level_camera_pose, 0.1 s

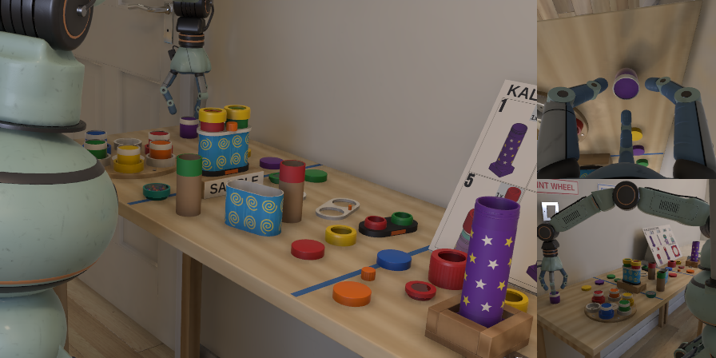R -166 384 1726, 0 100 0, 100 0 9, 61, tips 0 -38 146, 33 19 147, -34 19 147. Base. Camera 451, 2 30 95, 100 -6 0
R459596681500600500600500509061t500500500i500500500m500500500 B500500500

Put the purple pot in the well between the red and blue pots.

R459601682500600500600500509051t500505500i495497500m505498500
